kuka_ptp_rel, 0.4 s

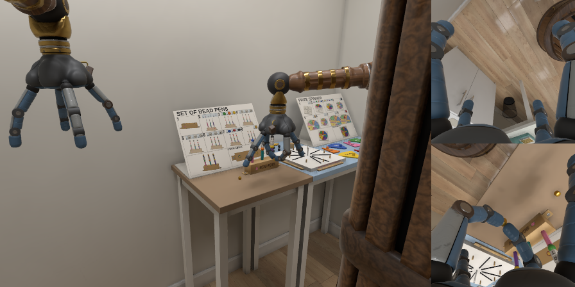R joints 60 32 -115 100 28 -85 57, 467 -77 895, 0 0 -100, 100 1 0, 6, tips 0 -12 163, 128 0 171, 0 14 163, -127 0 172. L joints 107 61 -106 114 57 -89 117, 419 572 1091, 0 0 -100, 26 -97 0, 195, tips 0 110 179, 110 0 179, 0 -110 179, -110 0 179. Torso joints 658. Base. Camera -261 470 1225, 89 -37 -28, -39 -92 -2

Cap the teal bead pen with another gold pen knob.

R: PTP_REL {A1 -6.70, A2 4.22, A3 10.10, A4 1.09, A5 5.73, A6 -4.67, A7 -5.44}
R: GRIP(0.0)
L: PTP_REL {A1 -0.05, A2 0.01, A3 0.04, A4 -0.02, A5 0.03, A6 -0.03, A7 0.02}
